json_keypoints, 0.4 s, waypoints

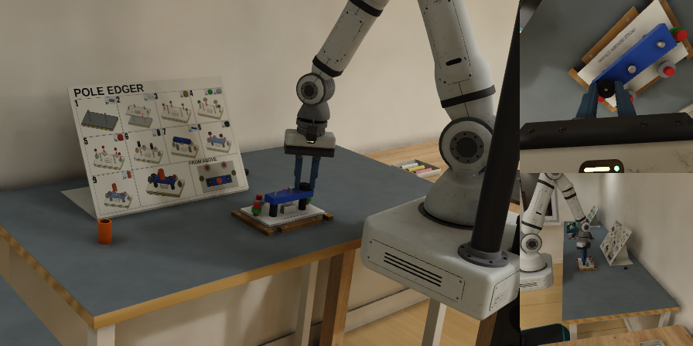R 392 110 86, 0 0 -100, 68 73 0, 23. Base. Camera -563 1262 614, 65 -68 -33, -70 -71 8
{"arm": {"points": [391.3, 109.9, 205.7, 376.7, 94.3, 85.6, 406.4, 126.0, 85.7]}, "base": [0.0, 0.0, 0.000]}

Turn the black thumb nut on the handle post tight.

{"arm": {"points": [391.2, 111.2, 205.5, 381.5, 111.2, 85.5, 401.5, 111.2, 85.5]}, "base": [0.2, 0.0, 0.000]}
